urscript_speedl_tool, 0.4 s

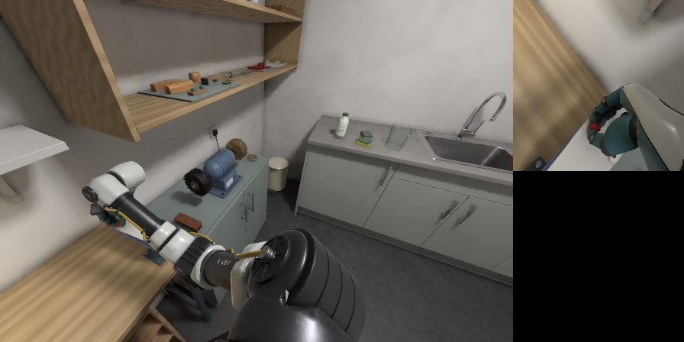R -468 510 390, -1 100 -1, -100 -1 9, 10, tips 15 34 124, 23 57 125, 6 59 126, -10 40 64, -21 39 57. Base. Camera 1535, 0 60 80, 100 -1 0

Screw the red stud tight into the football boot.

speedl(in_tool([0.000, 0.000, -0.001, -0.01, -0.03, 1.99]), a=5)
rq_move(255)
set_thumb([0.000, 0.000, 0.000])
set_index([0.000, 0.000, 0.000])
set_middle([-0.001, -0.003, 0.001])
set_ring([0.000, 0.000, -0.010])
set_little([0.002, 0.003, -0.006])
set_base([0.000, 0.000, 0.000])
